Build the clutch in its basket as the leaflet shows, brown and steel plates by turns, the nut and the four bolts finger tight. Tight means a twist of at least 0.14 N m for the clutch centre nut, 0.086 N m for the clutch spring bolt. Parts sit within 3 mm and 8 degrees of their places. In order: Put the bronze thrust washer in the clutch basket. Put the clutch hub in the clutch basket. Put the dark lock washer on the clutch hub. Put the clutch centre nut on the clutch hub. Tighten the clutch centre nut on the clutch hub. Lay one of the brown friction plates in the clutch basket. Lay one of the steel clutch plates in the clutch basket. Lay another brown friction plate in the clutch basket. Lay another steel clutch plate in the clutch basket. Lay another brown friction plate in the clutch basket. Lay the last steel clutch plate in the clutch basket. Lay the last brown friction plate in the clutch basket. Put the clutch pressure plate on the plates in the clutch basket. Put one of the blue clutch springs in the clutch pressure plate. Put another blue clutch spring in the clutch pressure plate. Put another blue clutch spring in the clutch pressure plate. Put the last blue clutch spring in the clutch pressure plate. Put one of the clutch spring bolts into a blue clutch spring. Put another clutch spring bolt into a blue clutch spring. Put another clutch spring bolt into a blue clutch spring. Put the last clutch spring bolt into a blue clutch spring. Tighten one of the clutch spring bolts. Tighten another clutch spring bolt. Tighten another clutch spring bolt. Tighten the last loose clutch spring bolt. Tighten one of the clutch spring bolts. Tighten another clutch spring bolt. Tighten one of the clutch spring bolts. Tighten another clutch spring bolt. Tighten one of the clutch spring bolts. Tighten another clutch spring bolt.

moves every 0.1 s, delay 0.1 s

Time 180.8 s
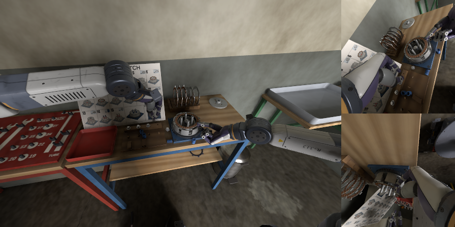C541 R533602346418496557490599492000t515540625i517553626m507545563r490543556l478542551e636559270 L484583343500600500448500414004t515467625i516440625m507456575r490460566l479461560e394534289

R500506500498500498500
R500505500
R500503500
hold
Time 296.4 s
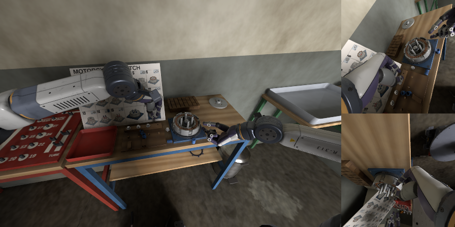C541 R539600342418503558496599489005t515533625i515561626m506544574r490540566l479539560e638557264 L484583343500600500448500415002t515466625i516441626m507456574r490460566l478461560e394547292

hold
R501497499t500489500i500510500
R502492499t500488500i500512500
R503488501500499498500t500489500
R505487505501497496500
R510490514504492491500
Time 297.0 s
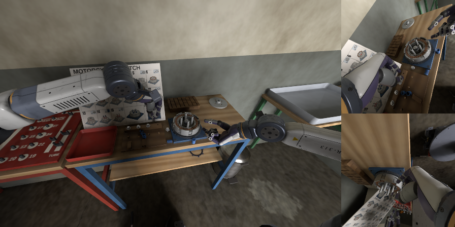C541 R540597342418504557497599489020t515522625i515572626m506544574r490540566l479539560e638556263 L484583343500600500448500415002t515466625i516441626m507456574r490460566l478461560e394547292

R514495523506486486500
R517499530507482481500
R519501535508480478500
R519502537509479477500
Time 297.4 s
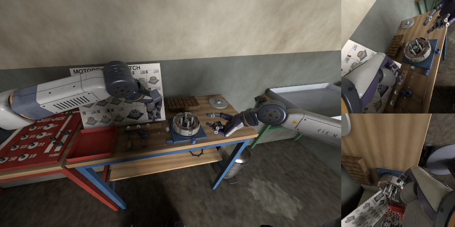C541 R545595350411516543517598498023t515521625i515573626m506544574r490540566l479539560e637557268 L484583343500600500448500415002t515466625i516441626m507456574r490460566l478461560e394547292

R518501538509478477500e486496535 Le500501500
R518501537509478477500 Le499497499
R518502537509479477500
R518503536510479477500
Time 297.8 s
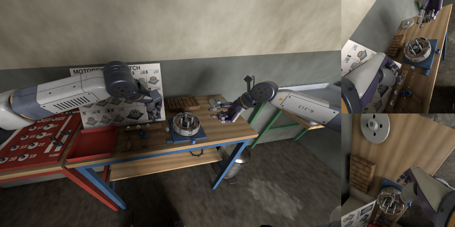C541 R553597365411542517545587520023t515520625i515573626m506544574r490540566l479539560e631556282 L484583343500600500448500415002t515466625i516441626m507456574r490460566l478461560e394547292

R517502536510479476500
R516502536510480476500
R516503536509479476500
R516504535509479477500e480493524
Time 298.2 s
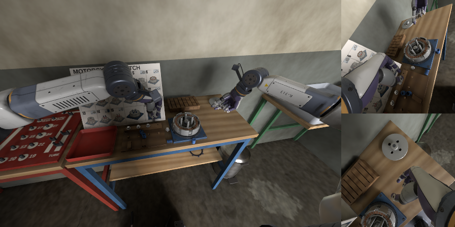C541 R562599381430571498561561551023t515520625i515573626m506544574r490540566l479539560e621554298 L484583343500600500448500415002t515466625i516441626m507456574r490460566l478461560e394546291

R516503535510479477500e481492521
R516503535510479477500e480493521
R515503535510479476500
R515504534510479476500
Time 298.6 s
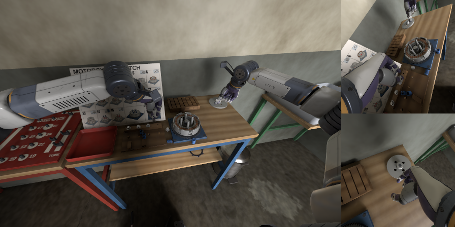C541 R570601395458590490556534576023t515520625i515573626m506544574r490540566l479539560e613551307 L484583343500600500448500415002t515466625i516441626m507456574r490460566l478461560e394546291

R515505534511479476500
R515506532510480478500
R513508528509482481500
R508510518506489487500
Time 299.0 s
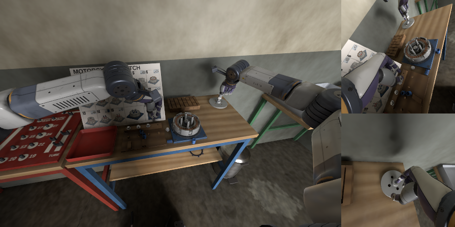C541 R577603409492600495537507593023t515520625i515573626m506544574r490540566l479539560e606551312 L484583343500600500448500415002t515466625i516441626m507456574r490460566l478461560e394546291

R504513508503495494500
R501509502
hold
R500500500501500500500
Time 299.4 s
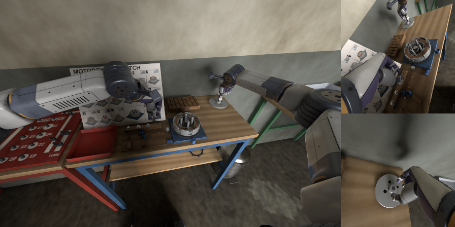C541 R579607412500600499530501595023t515520625i515573626m506544574r490540566l479539560e605552313 L484583343500600500448500415002t515466625i516441626m507456574r490460566l478461560e394546291

hold
hold
R499503500
R499506501
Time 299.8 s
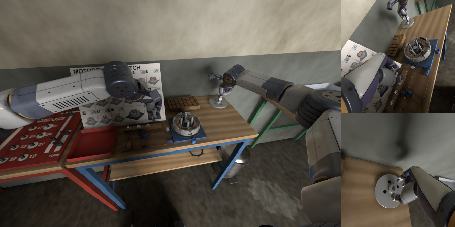C541 R579607412500600500530500595023t515520625i515573626m506544574r490540566l479539560e606552313 L484583343500600500448500415002t515466625i516441626m507456574r490460566l478461560e394546291

R499508501
R500508501
R500508500
R500507500501501500500
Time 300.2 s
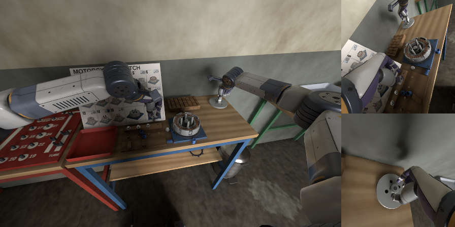C541 R579610412500600499530501595023t515520625i515573626m506544574r490540566l479539560e605554313 L484583343500600500448500415002t515466625i516441626m507456574r490460566l478461560e394546291

R500505500
R501503500500500500500
hold
R500501500
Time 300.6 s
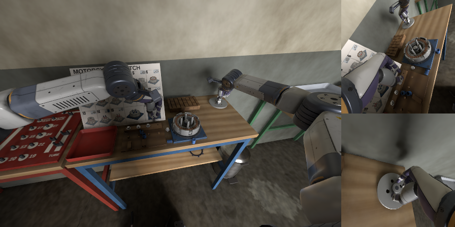C541 R579612412500600500531500595023t515520625i515573626m506544574r490540566l479539560e605554313 L484583343500600500448500415002t515466625i516441626m507456574r490460566l478461560e394546291

hold
hold
Ri500500499
Ri499500499
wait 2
R500500500t500506500i500496501
hold
Ri500495500
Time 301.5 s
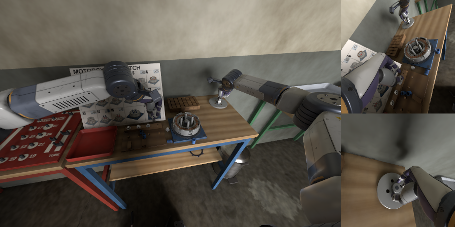C541 R579612412500600500531500595022t515521625i515573625m506544574r490540566l479539560e605555313 L484583343500600500448500415002t515466625i516441626m507456574r490460566l478461560e394546291

Rt500500499i500492500
Ri500492500
Rt500504499i501496499
Rt501512498i502492497m500500498r500500498l500500498
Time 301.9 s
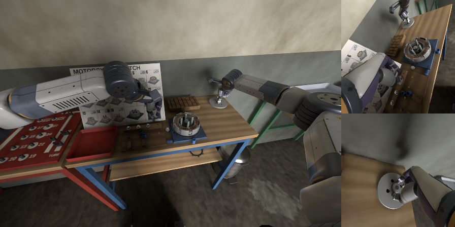C541 R579612413500600500531500595017t515523624i515568626m506544574r490540566l479539560e605554313 L484583343500600500448500415002t515466625i516441626m507456574r490460566l478461560e394546291

Rt501519496i502487495m500500497r500500497
Rt501520495i502484495l501500497
Rm500500497r500500497
Rt502518495m500500497r500500497l501501497
Rm500500497
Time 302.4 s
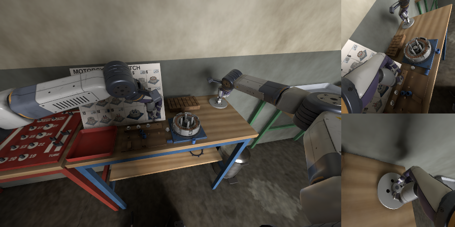C541 R579612412500600500531500595014t515526624i515567625m507544571r490540563l479539557e605555313 L484583343500600500448500415002t515466625i516441626m507456574r490460566l478461560e394546291

Rm500500497r500500497l500500498
Rm500500497r500500497l500500498
R500498500
R500495500m500500497r500501498l500501498
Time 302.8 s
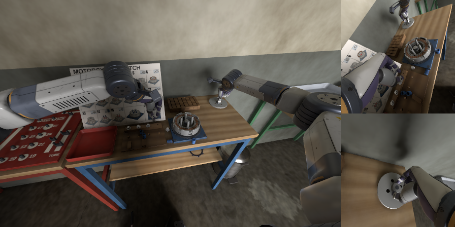C541 R579612412500600500531500595014t515526624i515567625m507544567r490540559l479540554e605555313 L484583343500600500448500415002t515466625i516441626m507456574r490460566l478461560e394546291

R500490500
R499486499m500500497r500501498l500501498
R496481497
R492476493500501500500
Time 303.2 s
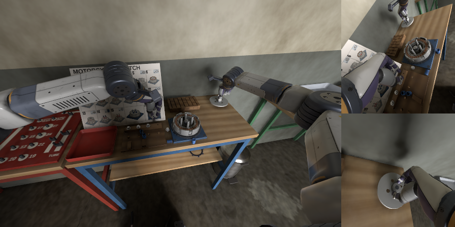C541 R578608412500600500531500595014t515526624i515567625m507544564r490541557l478541552e605553313 L484583343500600500448500415002t515466625i516441626m507456574r490460566l478461560e394546291

R486470486m500501499r499502499l500501499
R478465479500502500500
R472464473500503500500
R468469469500504500500
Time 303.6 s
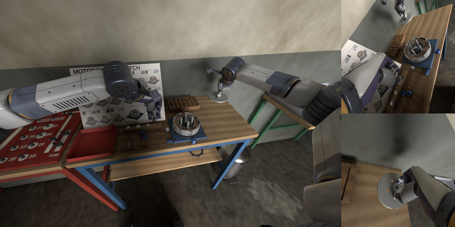C541 R571595405500600500533500594014t515526624i515567625m507545563r490543556l478542551e607549311 L484583343500600500448500415002t515466625i516441626m507456574r490460566l478461560e394546291

R464478466500506500500
R459487462499508500500e495488502
R456495460499509500500e490489506
R456499458499510500500e486491509
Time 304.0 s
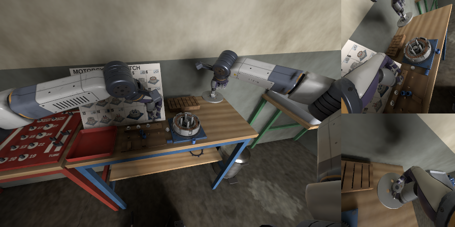C541 R553587388500600501543499590014t515526624i515567625m507545563r490543556l478542550e606542311 L484583343500600500448500415002t515466625i516441626m507456574r490460566l478461560e394546291

R457500459499510500500e483494511
R455500458499510500500e477492514
R455501458499510500500
R455501458499508500500
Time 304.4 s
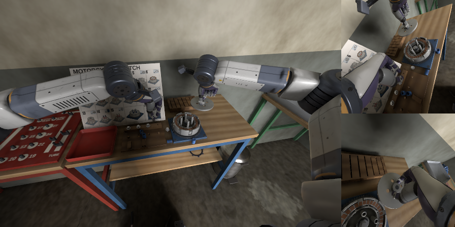C541 R538587373500600501554499584014t515526624i515567625m507545563r490543556l478542550e601540314 L484583343500600500448500415002t515466625i516441626m507456574r490460566l478461560e394546291

R458501460499506500500e468483513
R462503464499504500500e467471508
R472506473499503500500e472472504
R486509487e484484501
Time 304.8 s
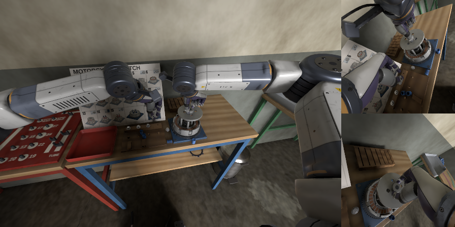C541 R521588357500600501561499579014t515526624i515567625m507545563r490543556l478542550e588533319 L484583343500600500448500415002t515466625i516441626m507456574r490460566l478461560e394546291

R496508497e493493500
R501505500
R501501500500500500500
hold
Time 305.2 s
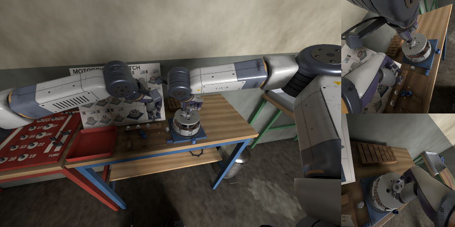C541 R520591355500600500562500579014t515526624i515567625m507545563r490543556l478542550e584529319 L484583343500600500448500415002t515466625i516441626m507456574r490460566l478461560e394546291

hold
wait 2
R500500500
R500502500502499501500
R501503500
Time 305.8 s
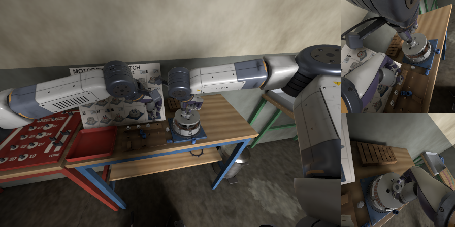C541 R519591355500600500561500579014t515526624i515567625m507545563r490543556l478542550e585529319 L484583343500600500448500415002t515466625i516441626m507456574r490460566l478461560e394546291

R501504499
R500505499
R500506500
R500505500
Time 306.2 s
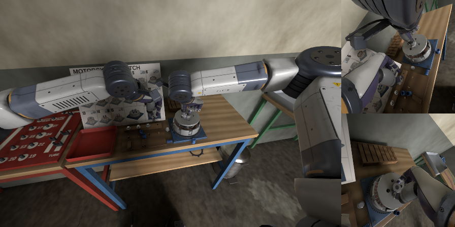C541 R520593355499600502561499579014t515526624i515567625m507545563r490543556l478542550e585530319 L484583343500600500448500415002t515466625i516441626m507456574r490460566l478461560e394546291

R500505500
R500505500
R500505500
R500505500
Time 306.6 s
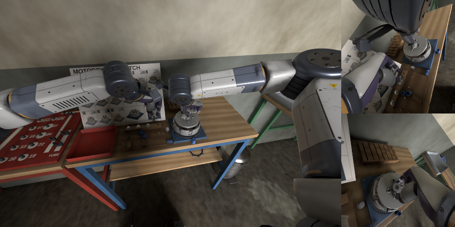C541 R520595355499600502561499579014t515526624i515567625m507545563r490543556l478542550e585531320 L484583343500600500448500415002t515466625i516441626m507456574r490460566l478461560e394546291

R500505500
R500505499
R500505499
R500505500
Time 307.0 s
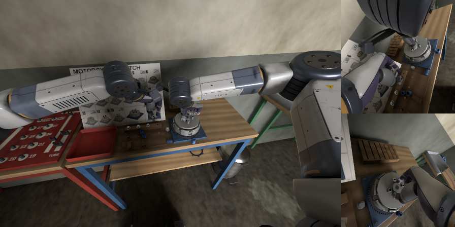C541 R520598355499600502561499579014t515526624i515567625m507545563r490543556l478542550e585532320 L484583343500600500448500415002t515466625i516441626m507456574r490460566l478461560e394546291

R500505500
R500504500t501517495
hold
hold
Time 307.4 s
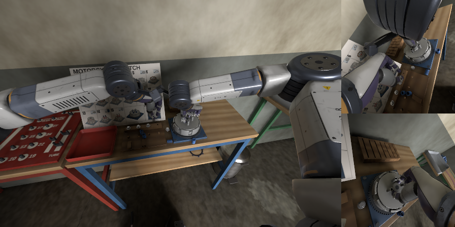C541 R520599355499600502561499579014t515527624i515567625m507545563r490543556l478542550e584533321 L484583343500600500448500415002t515466625i516441626m507456574r490460566l478461560e394546291

Rt500508498i501491498
Rt500499500i500499500
Rt500498500i500502500
Rt500496500i500504500
Rt500496500i500504500
hold
Rt500497500i500503500
hold
Rt500498500i500503500
hold
R500500500
R500498500t500498501
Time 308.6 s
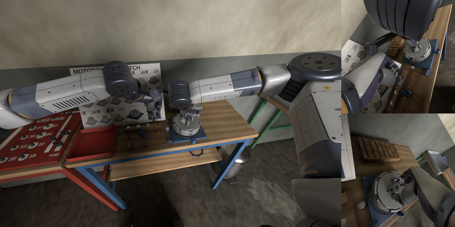C541 R520599355499600502561499579023t515521624i515573625m507545563r490543556l478542550e584533321 L484583343500600500448500415002t515466625i516441626m507456574r490460566l478461560e394546292

R500494500
R500490501t500500501i500499500m500499503r500499502l500499502
R500487500t500501500m500499506r500499504l500499503
R500487500m500500507r500497505l501498506
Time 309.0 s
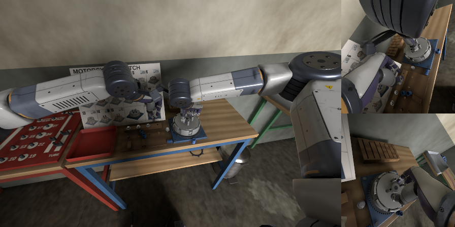C541 R520597355499600502561499579025t515519625i515574625m507545563r490543556l478542551e585532320 L484583343500600500448500415002t515466625i516441626m507456574r490460566l478461560e394546291

R500490500m500500506r500499506l501499503
R500495500m500500506l501497504
Rr500501504l500499504
Rr500500502l501499503
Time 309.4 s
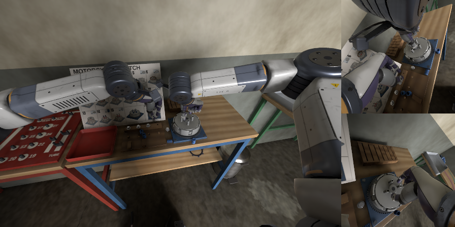C541 R520593355499600502561499579023t515520624i515573625m507544571r490540563l479540556e585530320 L484583343500600500448500415002t515466625i516441626m507456574r490460566l478461560e394546291

Rr500500502
Rl500500501
Rl500500501
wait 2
R504500487500510500500t500505500i500495500e496492499 L494500500t500501500i500499500
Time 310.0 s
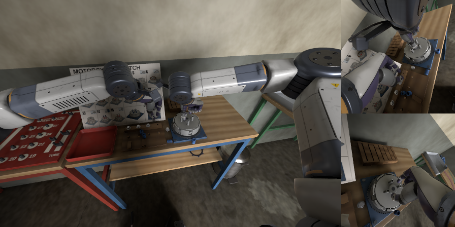C541 R520593355499600502561499579023t515520624i515573625m507544574r490541566l479539560e585530320 L484583343500600500448500415002t515466625i516441626m507456574r490460566l478461560e394546291

R508500475500520500500e490482497 L487500499
R508500471500526500500e484473495 L476499497
R507500473499530500500t500505499i501496499l500500499e479470494 L469499497
R507501475498531500500t501510498i502490498m500500498r500500498l501501498e479472494 L472500498500500501500
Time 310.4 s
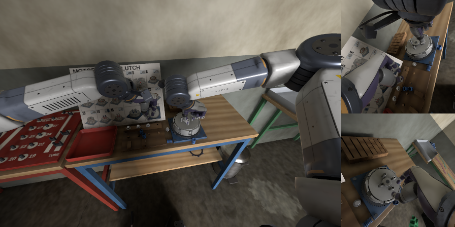C541 R523593346499600502581499559016t515525624i515569625m507544574r490541566l479539560e581524319 L477583343500600500448500415003t515466625i516440625m507456574r490460566l478461560e390546288

R507504476498530500500t499500500i500499500m499500501r500499500l501500500e482480496 L481500499
R508517476499525500500t500504499i500496499m499500500l501500500e488495501 L492500499
R508529478499518500500t499495501i499505501m500500502l500500501 L498500500500500500500
R505528485499510500500r500500501
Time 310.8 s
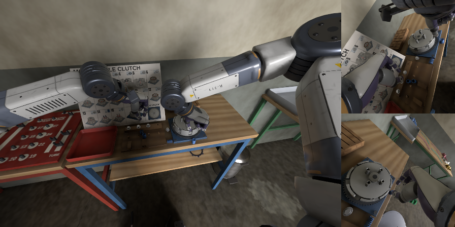C541 R526598336500600501597500524009t515530623i516564624m506544574r490540565l479539559e575516317 L470583342500600500448500415003t515467625i516440625m507456574r490460566l478461560e384547283

R502519494
R500509499
hold
hold
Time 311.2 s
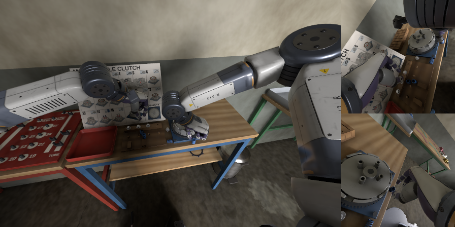C541 R527605333500600501598500518014t515526624i515567625m507544575r490540566l479539559e573520320 L470583342500600500448500415003t515467625i516440625m507456574r490460566l478461560e384547283

hold
R500500500
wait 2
R500503500
R501506500500501499500
R501509499
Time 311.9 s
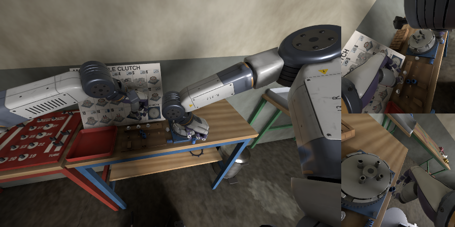C541 R527606333500600501598500517014t515526624i515567625m507544575r490540566l479539559e573521320 L470583342500600500448500415003t515467625i516440625m507456574r490460566l478461560e384547283

R500511499
R500510499
R500508500
R500506500
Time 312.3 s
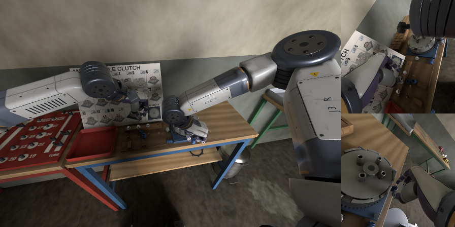C541 R527610333501600501599499517014t515526624i515567625m507544575r490540566l479539559e572523321 L470583342500600500448500415003t515467625i516440625m507456574r490460566l478461560e384547283

R500505500
hold
hold
hold
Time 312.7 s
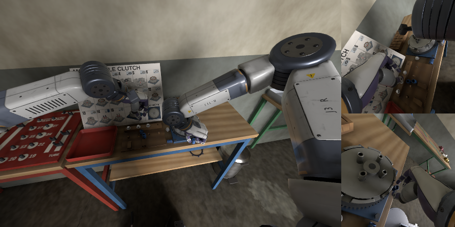C541 R527611333501600501599499517014t515526624i515567625m507544575r490540566l479539559e572524321 L470583342500600500448500415003t515467625i516440625m507456574r490460566l478461560e384547283

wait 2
Rt500505500i500497500
hold
Rt500505500i500496500
Rt500504500i500496500
Rt500504500i500496500
